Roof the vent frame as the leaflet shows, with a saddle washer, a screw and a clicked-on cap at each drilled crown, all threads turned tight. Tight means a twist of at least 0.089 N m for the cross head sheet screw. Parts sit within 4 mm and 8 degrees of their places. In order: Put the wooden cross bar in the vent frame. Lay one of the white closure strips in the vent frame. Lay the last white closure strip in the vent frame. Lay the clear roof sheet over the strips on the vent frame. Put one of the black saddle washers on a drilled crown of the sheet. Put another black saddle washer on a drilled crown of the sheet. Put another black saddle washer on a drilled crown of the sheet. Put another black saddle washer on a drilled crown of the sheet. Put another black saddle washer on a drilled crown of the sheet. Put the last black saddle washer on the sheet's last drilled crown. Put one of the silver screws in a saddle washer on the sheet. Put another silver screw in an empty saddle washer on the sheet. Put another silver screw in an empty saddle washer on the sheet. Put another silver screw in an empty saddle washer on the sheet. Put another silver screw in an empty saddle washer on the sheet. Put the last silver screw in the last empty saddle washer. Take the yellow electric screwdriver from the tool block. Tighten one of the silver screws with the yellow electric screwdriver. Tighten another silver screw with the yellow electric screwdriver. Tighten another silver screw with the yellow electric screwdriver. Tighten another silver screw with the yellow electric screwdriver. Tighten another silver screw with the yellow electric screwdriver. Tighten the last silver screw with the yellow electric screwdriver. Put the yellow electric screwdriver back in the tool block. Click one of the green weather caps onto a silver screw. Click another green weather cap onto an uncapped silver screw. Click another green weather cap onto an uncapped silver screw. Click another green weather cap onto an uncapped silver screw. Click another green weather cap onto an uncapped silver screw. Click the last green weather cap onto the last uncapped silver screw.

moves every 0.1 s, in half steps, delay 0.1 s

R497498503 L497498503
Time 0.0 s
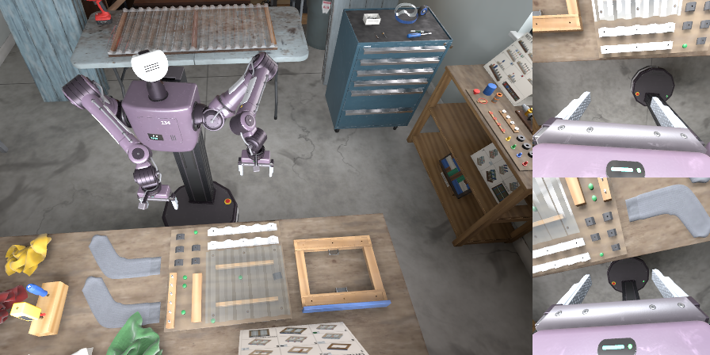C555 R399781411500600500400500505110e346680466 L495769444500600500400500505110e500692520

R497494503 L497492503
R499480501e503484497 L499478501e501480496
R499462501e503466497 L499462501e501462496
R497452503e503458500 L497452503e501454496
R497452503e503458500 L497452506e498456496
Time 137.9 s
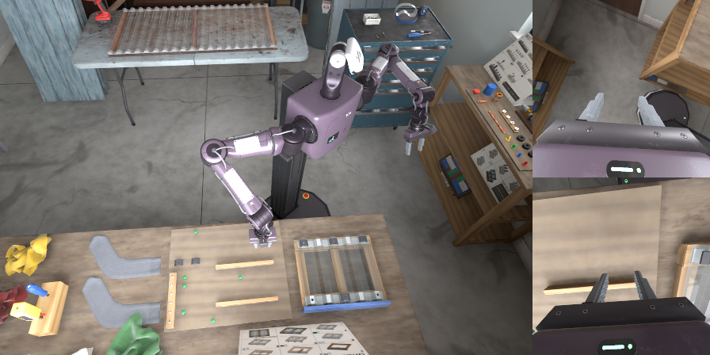C555 R499829390500600501600500509047e456723436 L690802504515593466408501462062e651727595

R399500485e494488533
R398500487e497486524
R398500487499498501500e498488517
R399498485e499494510
R399498485e500496503
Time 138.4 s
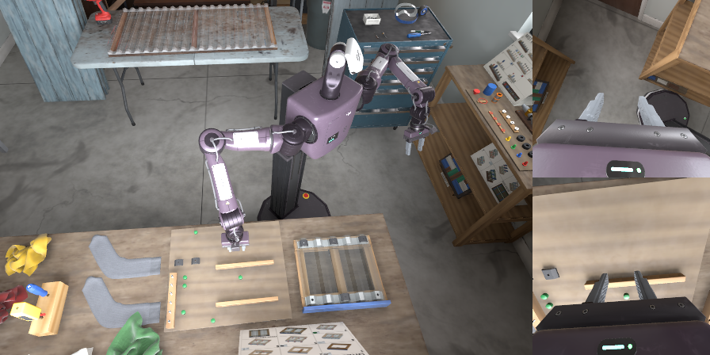C555 R471829385500600500599500510047e454720445 L690802504515593466408501462062e651727595

R399500485e503494491
R399500485e502500486
R399498485
R402500485
R415512489
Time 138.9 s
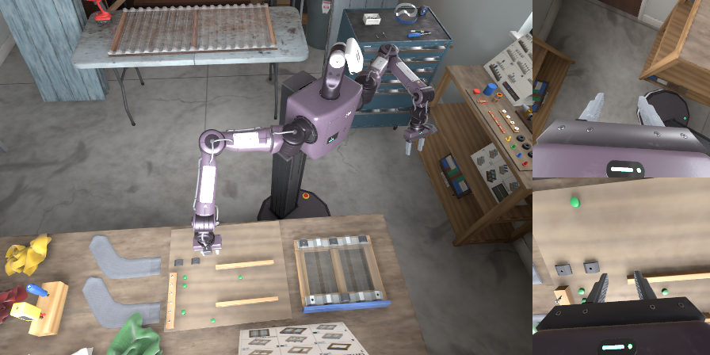C555 R443829381500600500599500510047e455719442 L690802504515593466408501462062e651727595

R433524493
R456534495
R476540497
R490536499
R496528502e503522491
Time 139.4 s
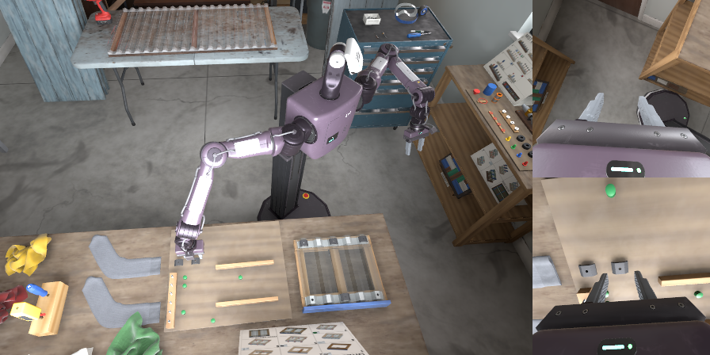C555 R427837378500600500599500511047e457723432 L690802504515593466408501462062e651727595

R497514503
hold
R501498501
hold
hold
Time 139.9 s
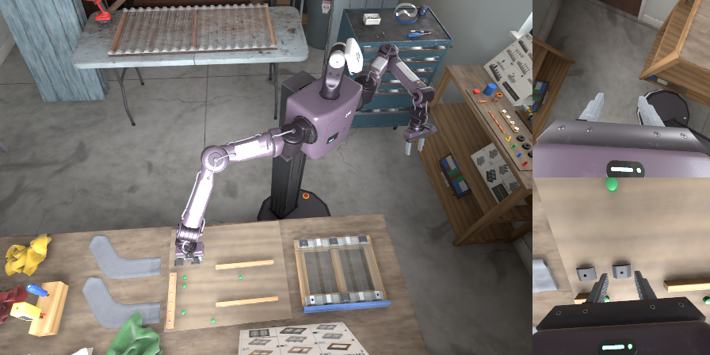C555 R427841378500600500599500510047e457726431 L690802504515593466408501462062e651728595

hold
R502498504
hold
hold
hold
R501506501500502500500
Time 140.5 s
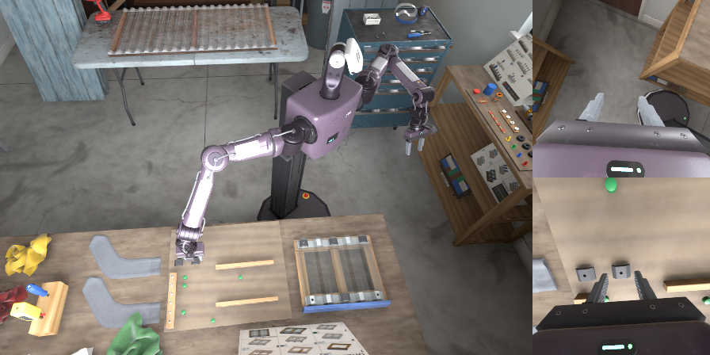C555 R427841379500600500599500510047e457726431 L690802504515593466408501462062e651728595

R502514504500506500500
R502520504
R500522503
R500520500
R499516501
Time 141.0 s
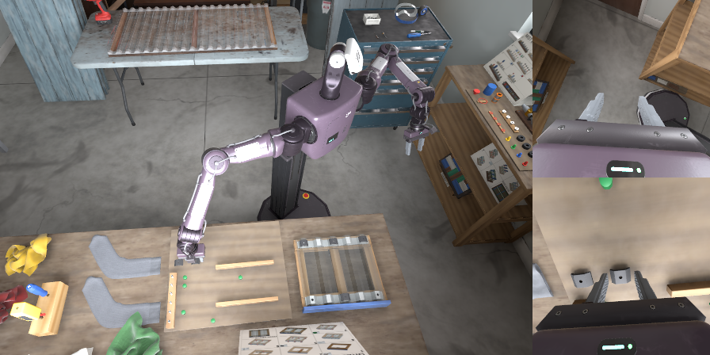C555 R427846379500600500600500508047e458728430 L690802504515593466408501462062e651728595

R500508503
hold
hold
R500498503500500500460
R500498500500500500460
R500498500500500500460
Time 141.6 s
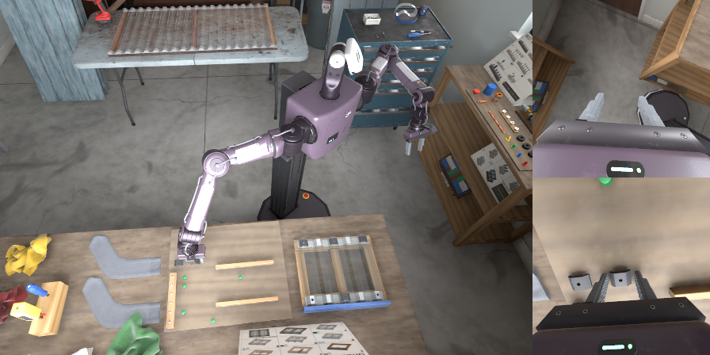C555 R427848379500600500600500508047e458729429 L690802504515593466408501462062e651728595

hold
R500498503500500500462
hold
hold
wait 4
R500488503
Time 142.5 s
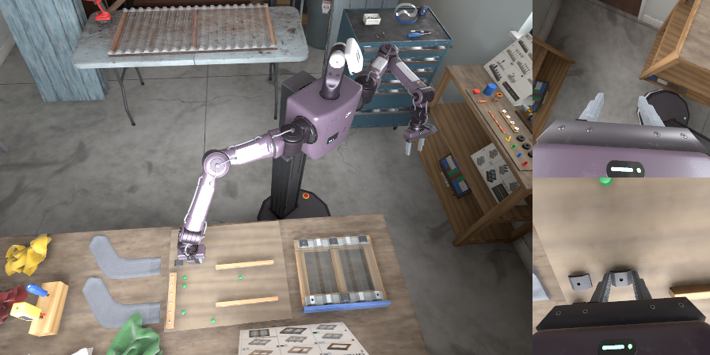C555 R427847379500600501600500508037e458729428 L690802504515593466408501462062e651728595

R500472503
R500454503
R504438501
R523428496e490468534
R543430488
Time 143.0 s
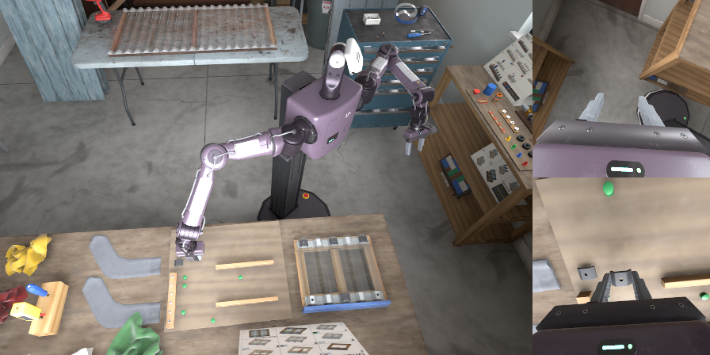C555 R428836379500600500600500508037e457724432 L690802504515593466408501462062e651728595

R571456479
R594486472
R604500468
R602500469e502514486
R601498471
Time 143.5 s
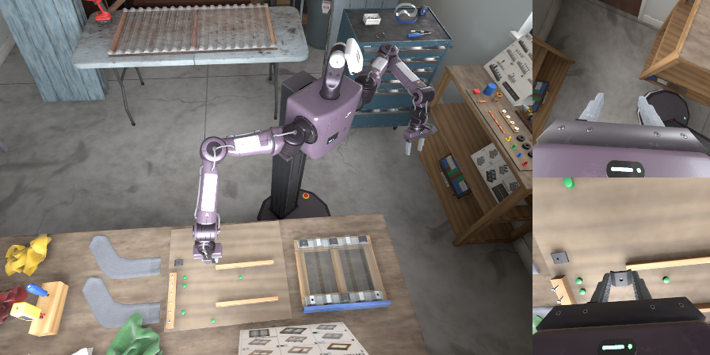C555 R450829372499600501600501508037e456720435 L690802504515593466408501462062e651728595

R601498471
R599500472
R599500469
R601498468
R599498472e522518452
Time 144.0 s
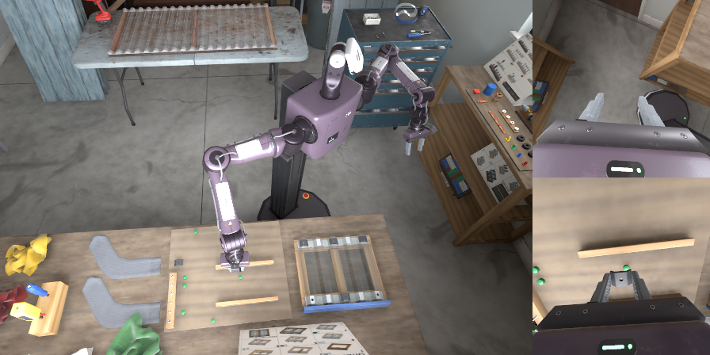C555 R478829363500600500600500508037e459723426 L690802504515593466408501462062e651727595

R599498472e525522450
R598498471
R599498469
R599500472
R601498471
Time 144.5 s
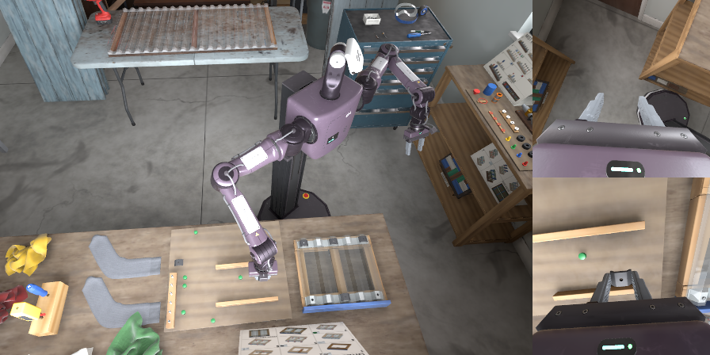C555 R505829354500600501600500508037e468728411 L690802504515593466408501462062e651727595

R599498469
R598498471
R598498471
R598498471
R598498471
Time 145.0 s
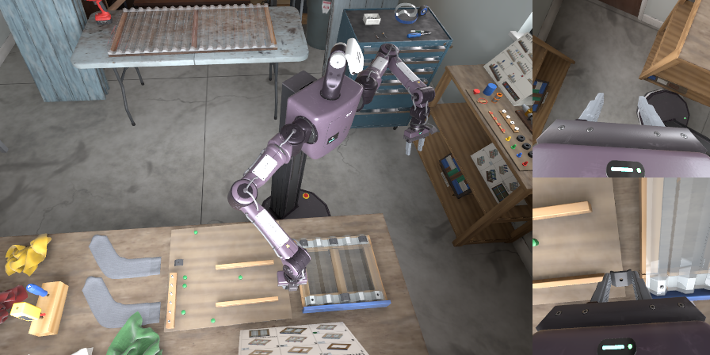C555 R536829345500600501600500508037e488732393 L690802504515593466408501462062e651727595

R592498474
R581500477e577504465
R553506484
R527512492
R507510498499500499500
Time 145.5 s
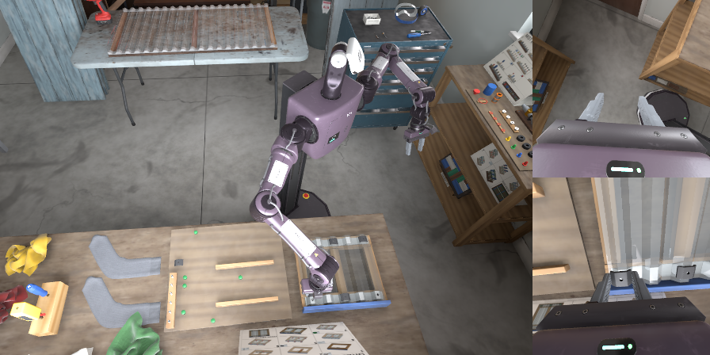C555 R554830339499600501600501508037e503733386 L690802504515593466408501462062e651727595

hold
hold
hold
R500498503
hold
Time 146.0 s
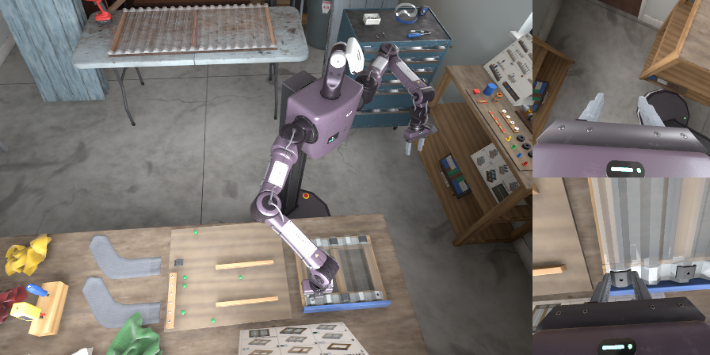C555 R554831339500600500600500508037e504734385 L690802504515593466408501462062e651727596

hold
hold
hold
hold
R497498500
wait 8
R498506496
R498514487
